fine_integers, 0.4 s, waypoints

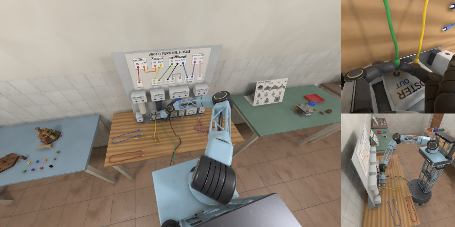R 793 80 859, 21 44 -87, 11 88 47, 6, tips 0 -18 158, 30 124 157, 0 11 161, -30 125 156. Base. Head -16 50. Camera 14 182 1893, 62 -18 -77, -28 -96 0
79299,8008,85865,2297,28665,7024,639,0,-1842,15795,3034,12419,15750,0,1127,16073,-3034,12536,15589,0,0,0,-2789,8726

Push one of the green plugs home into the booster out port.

79202,7981,85843,2322,28637,7017,0,0,-996,15339,3034,12621,15613,0,-344,15242,-3034,12567,15561,33,-2,2,-2784,8724
